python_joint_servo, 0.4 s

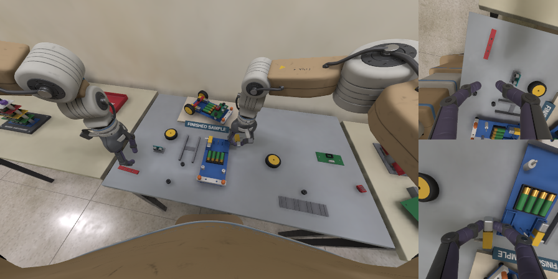R joints 95 6 -112 73 -70 10 67, 434 -126 868, -1 0 -100, -4 100 0, 11, tips 0 -14 145, 0 14 146. L joints 112 39 -117 121 -70 7 -6, 339 269 935, 1 0 -100, 100 7 1, 26, tips 0 22 146, 0 -21 147. Torso joints 516. Base. Head 0 54. Camera 94 1 1375, 58 0 -81, 0 -100 0
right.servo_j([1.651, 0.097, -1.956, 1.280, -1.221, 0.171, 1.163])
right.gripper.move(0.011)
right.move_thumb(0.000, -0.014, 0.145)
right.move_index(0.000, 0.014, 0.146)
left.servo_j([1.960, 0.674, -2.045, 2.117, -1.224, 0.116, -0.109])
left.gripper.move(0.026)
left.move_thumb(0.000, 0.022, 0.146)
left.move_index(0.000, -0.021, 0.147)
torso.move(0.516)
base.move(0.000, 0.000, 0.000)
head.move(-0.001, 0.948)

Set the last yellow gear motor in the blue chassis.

right.servo_j([1.599, -0.061, -1.942, 1.115, -1.231, 0.177, 1.380])
right.gripper.move(0.000)
right.move_thumb(0.000, 0.005, 0.137)
right.move_index(0.000, -0.013, 0.132)
left.servo_j([1.961, 0.673, -2.045, 2.117, -1.224, 0.117, -0.108])
left.gripper.move(0.025)
left.move_thumb(0.000, 0.022, 0.147)
head.move(0.001, 0.948)
